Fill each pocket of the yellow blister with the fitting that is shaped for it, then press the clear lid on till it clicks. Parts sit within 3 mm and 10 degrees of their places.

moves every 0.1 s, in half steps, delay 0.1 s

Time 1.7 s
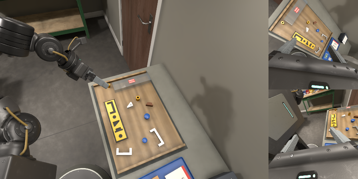C558 R497640220439534571577505564110e517646118 L471629336557582504560461430110e369555330

hold
R500496500 L500496500
R500488500e500488500 L500488500e500488500
R500478500e500478500 L500478500e500476500
R500468500e500466500 L500468500e501466502
R499460498e500460500 L497458499e499462498
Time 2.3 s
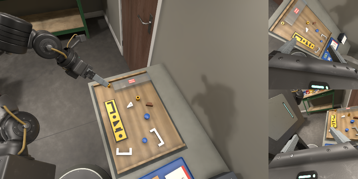C558 R497634220438534571577505564110e517642118 L471623336557582504560461430110e369551330

R499448498e501454502 L500448500e497456495
R500450500e501454502 L500450500e498458497
R500456500e500458500 L500458500e500458500
R500458500e500458500 L500458500e500458500
R500456500e500456500 L500456500e500458500
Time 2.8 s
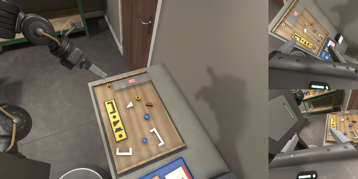C558 R497621220439534571577505564110e518630118 L471610336557582504560461430110e368539329

R500460500e500458500 L500460500e501458502
R500460500e500460500 L499460498e501458502
R500460500e500458500 L500458500e500458500
R500458500e500458500 L500456500e499458498
R500458500e500458500 L500458500e500458500
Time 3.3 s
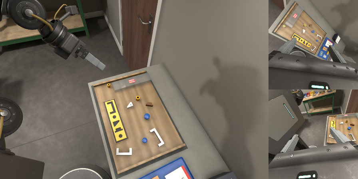C558 R498611220439534571577505564110e518618118 L471600336557582504560461430110e368528329

R500458500e500458500 L500458500e500458500
R500458500e500458500 L500460500e501458502
R500458500e500458500 L500458500e500458500
R500458500e500460500 L500458500e500460500
R499460498e500460500 L500460500e500460500
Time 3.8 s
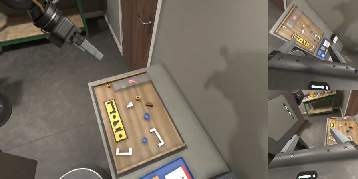C558 R498600220439534571577505564110e518607118 L471589336557582504560461430110e368516329

R499460498e500460500 L499462498e500460500
R500462500e500460500 L499462498e501460502
R498466501e499464498 L500466500e502462506
R498476501e496472498 L500476500e503468508
R500488500 L500488500e502480503
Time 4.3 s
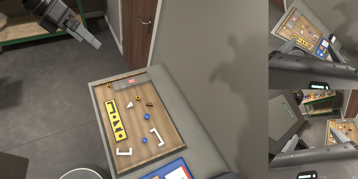C558 R497590220439534571577505564110e517597118 L471579336557582504560461430110e369506330

hold
hold
hold
hold
L501500502
L509514511495500496500e501528538
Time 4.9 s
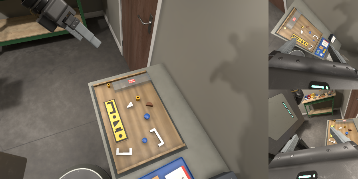C558 R497590220439534571577505564110e517596118 L471579336557582504560461430110e369505331

L520530520489498490500e501566578
L533548533481498486500e504596602
L541564545477496484500
L547576546476492482500
L551580541478488481500
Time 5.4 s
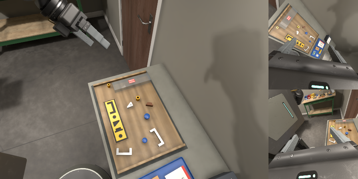C558 R497590220439534571577505564110e517596118 L478591344566575493557445439110e372529354

L549582535481484486500
L547584532482480490500
L545590525482476498500
L542596520483472504500
L538594514487468509500
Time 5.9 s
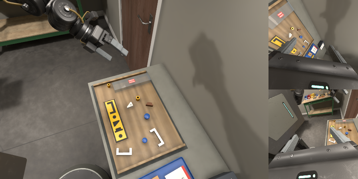C558 R497590220439534571577505564110e517596118 L492615352573568492560430460110e384549368

L533592507487468513490
L528584499489470517500
L524580494490470518484
L521576491491472523500
L517574489489474524490
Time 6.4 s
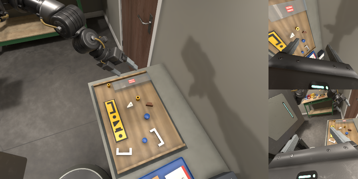C558 R497590220439534571577505564110e517596118 L500639353563577504577437488090e403570376

L515574486490474525500
L513572484491474527490
L513568480491476527500
L511566476491476527490e588562481
L508566476492478529500e590542477
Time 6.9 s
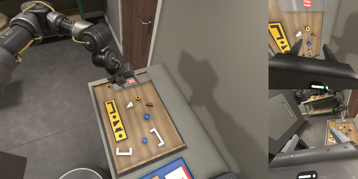C558 R497590220439534571577505564110e517596118 L504659348541591508590458513063e426593374

L506564477495478529500e591530474
L504566476498478530500e592524469
L501562476501480531500e594506468
L499558477506482532500e600490463
L498550482512484530500e601482458
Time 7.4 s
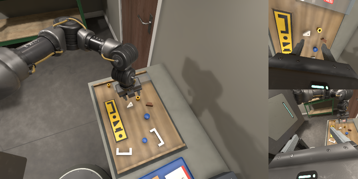C558 R497590220439534571577505564110e517596118 L505677342513599511593484532060e451597366

L494544487520488527500e603478450
L491536494525490524500e598474446
L490528499529492522500e594474439
L489522502530496521500e588482431
L489518502529498519500e581490426
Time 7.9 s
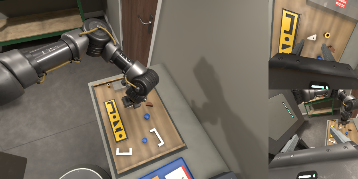C558 R497590220439534571577505564110e517596118 L504687340488594532591498540060e477591350

L491512504526498514500e565494434
L495506503517500508500e536498460
hold
hold
hold
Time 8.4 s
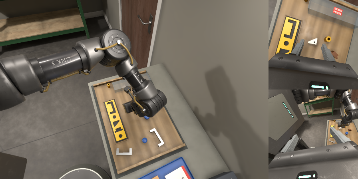C558 R498590220439534571577505564110e517596118 L502689341480586546591500541060e486590341

L496522505498500501490e502504496
L494542509e507512488
L495548508e506520487
L498542504
L497526502
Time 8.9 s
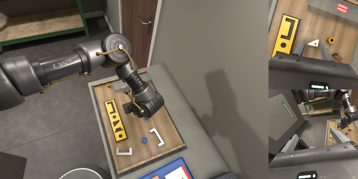C558 R498590220439534571577505564110e517596118 L501697342479586546591501541050e487594338

hold
L500500500
L502500499500500500460
L502500499500500500460
L500500500500500500460
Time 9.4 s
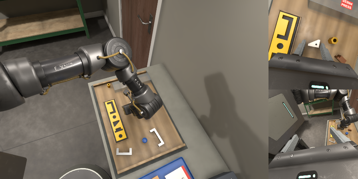C558 R497590220439534571577505564110e517596118 L501700342479587546591500541042e487595338

L498500501500500500464
hold
hold
hold
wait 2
L499480498500506500500
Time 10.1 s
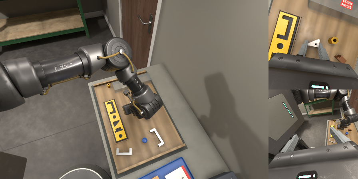C558 R497590220439534571577505564110e517596118 L501700342479587546591501541035e487595338

L498462497500516500500
L498462497499526498500
L497472495500534500500
L496482493500538500500
L496488493500538500500
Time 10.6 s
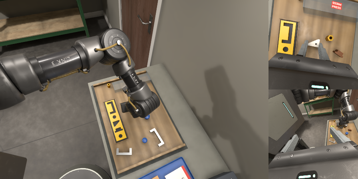C558 R497590220439534571577505564110e517596118 L501692341490587549598500520035e485589343

L496492493500538500500
L497494492500538500500
L496496493500538500500
L496496493500538500500e491492508
L496498491500538500500
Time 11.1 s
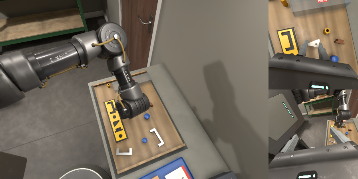C558 R497590220439534571577505564110e517596118 L499690340508587549599500484035e482587346

L496496491500538500500
L495498492500538500500
L496498491499538498500e468504528
L496498491499538498500e451516539
L496498491500538500500e438526548
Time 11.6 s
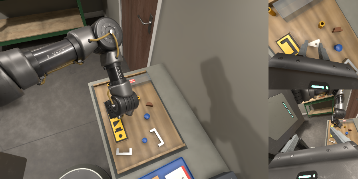C558 R497590220439534571577505564110e517596118 L499690337525587543587500450035e475587353

L493498490500538500500e427528550
L493498490500538500500e428518547
L495498489499538498500e430502543
L495500489499538498500
L494500487500540500500
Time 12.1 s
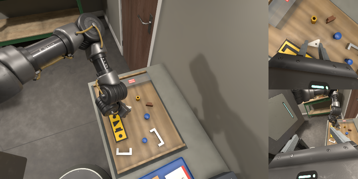C558 R497590220439534571577505564110e517596118 L497689334538587532564500423035e457591365

L494498487500540500500
L491498487497540499500
L492500488497540499500
L494500487499540498500
L493500485499540498500
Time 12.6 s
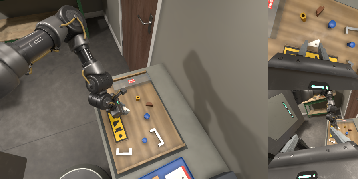C558 R497590220439534571577505564110e517596118 L496689331547587516532500405035e440590372

L493500485500538500500
L493500485500538500500e462498511
L491500487500540500500e464500507
L490502488500540500500
L491502487500538500500
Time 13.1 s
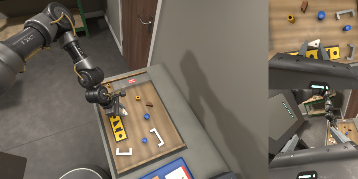C558 R497590220439534571577505564110e517596118 L493689328550587498496500400035e430589374

L490502488500538500500
L491500487500538500500
L490500488500538500500
L490502488498538501500
L490504488498538501500
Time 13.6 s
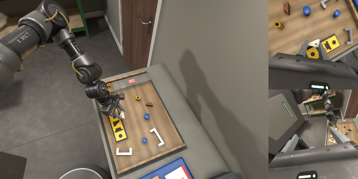C558 R497590220439534571577505564110e517596118 L490690324545587479458500409035e427588375

R500500500 L490502488500538500500
L489502490500538500500
L488502489500538500500
L488504489500538500500
L488506489500538500500e518496498
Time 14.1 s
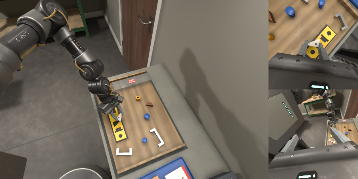C558 R497590220439534571577505564110e517596118 L488691321537586466431500428035e427587375

L488506489500538500500
L488508489500538500500
L486514490500536500500
L490520492500532500500
L491524494500524500500
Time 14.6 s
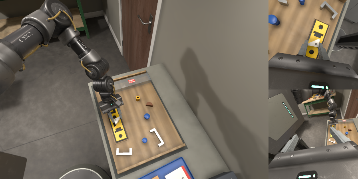C558 R497590220439534571577505564110e517596118 L484693318523586455410501456035e433588373

L495516496501514502500
L497506499
L500500500500500500500
hold
hold
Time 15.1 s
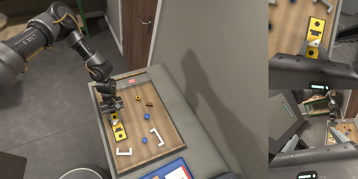C558 R497590220439534571577505564110e517596118 L484696318518586453407500464035e436589373

L500502500
L500506500500502500500
L499508498
L499510498
L500510500
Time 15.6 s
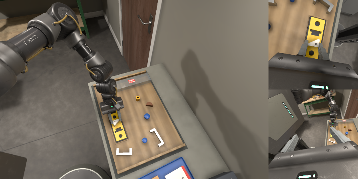C558 R497590220439534571577505564110e517596118 L484698318518586453406500465035e436590372

L500506500
hold
hold
L500502500500500500511
hold
hold
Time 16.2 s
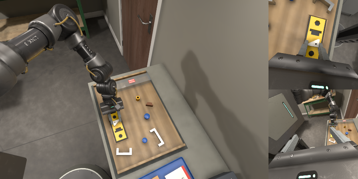C558 R497590220439534571577505564110e517596118 L484699318518586452406500465035e437590372

hold
hold
hold
L501476494
L506454484497504499518
L515444457491512497500
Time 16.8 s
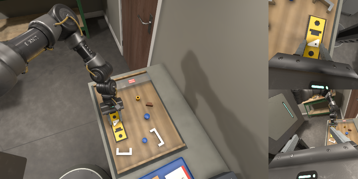C558 R498590220439534571577505564110e517596118 L484695317518586452406500465046e435588373

L521450426485520495536e532488494
L530466407481526496500
L536484398479528497526
L534500399479528497500
L528508408479526497500
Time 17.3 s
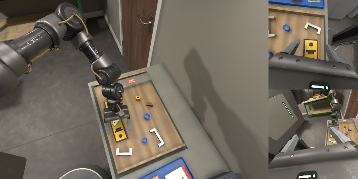C558 R498590220439534571577505564110e517596118 L492687292508576435401500488099e451591367

L520510428483520499500
L513508451488512500500
L505504475494506499500
L500502493
hold
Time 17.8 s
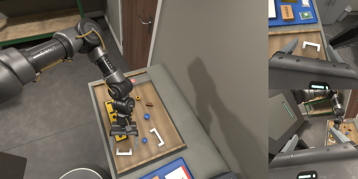C558 R497590220439534571577505564110e517596118 L495688280500569428400500500099e460596361

hold
hold
L499522491500500500490
L501542483e520526480
L502548484e521530477
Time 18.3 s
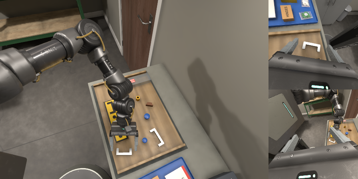C558 R497590220439534571577505564110e517596118 L495693279500569428400500500089e462599359

L502544492e512528482
L498528497
hold
hold
L500498500500500500460
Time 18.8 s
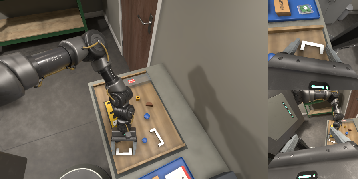C558 R497590220439534571577505564110e517596118 L495699278500569428400500500089e463603357

L500498500500500500460
L500500500500500500460
L500500500500500500490
L500500500500500500490
L500500500500500500490
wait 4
L499480506500494500500
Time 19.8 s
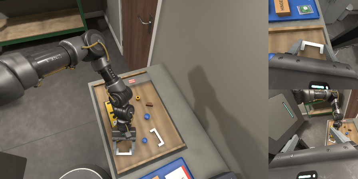C558 R497590220439534571577505564110e517596118 L495699278500569428400500500074e463603357

L497460514500488500500
L495456525500478500500
L492462532500468500500
L491472537500464500500
L492480539500462500500
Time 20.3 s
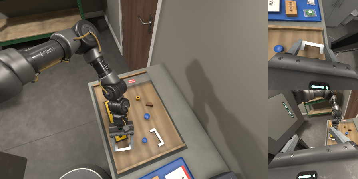C558 R497590220439534571577505564110e517596118 L494690285517570430403500477074e450597366

L492486539500462500500
L492488539500464500500
L490490540499464498500
L490492540499464498500
L490494540500464500500
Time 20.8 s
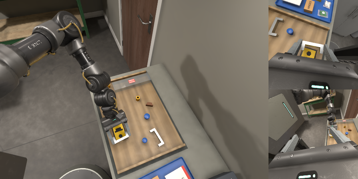C558 R498590220439534571577505564110e517596118 L492687295538569439415500448074e433595372

L490494540500464500500
L488496541500464500500
L490498543500462500500
L488500541500464500500
L488500541499464498500
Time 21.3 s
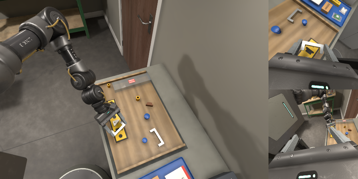C558 R497590220439534571577505564110e517596118 L489686307558570457440500420074e422593374

L490500543499464498500
L488502544500462500500
L487502542500464500500e490502499
L487504542500464500500
L488504544502462499500
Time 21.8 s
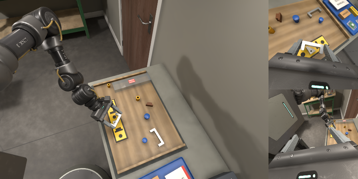C558 R497590220439534571577505564110e517596118 L485686319569569479471500404074e417594374

L488506544502462499500
L487508542500464500500
L485510543500464500500
L483512544500464500500
L485514543500462500500
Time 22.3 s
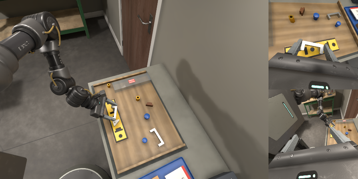C558 R497590220439534571577505564110e517596118 L481689331572569504505500400074e416598373

L485516543502462499500
L484520541502464499500
L487526535500472500500
L491528523500480500500
L496520512
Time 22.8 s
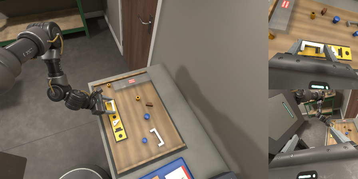C558 R497590220439534571577505564110e517596118 L478694340569569523532500405074e418606371

hold
hold
L499498498
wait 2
L500502500
L500506500
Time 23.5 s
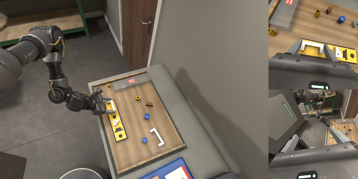C558 R497590220439534571577505564110e517596118 L478696341568569525535500406074e418607370

L499506498
L499504498
L501502497
L502500499
L503502501
